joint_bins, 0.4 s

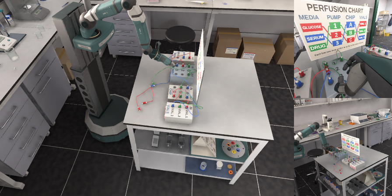R joints -11 58 112 -46 59, 640 154 127, 38 60 -71, 85 -52 1, 13, tips 18 27 106, 18 66 108, 6 43 75. Torso joints 822. Base. Camera 1007 -1030 1173, -30 58 -76, 91 41 -5

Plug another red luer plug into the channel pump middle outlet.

154 108 155 131 109 33 128 128 128 128 128 128 128 128 128 128 128 128 128
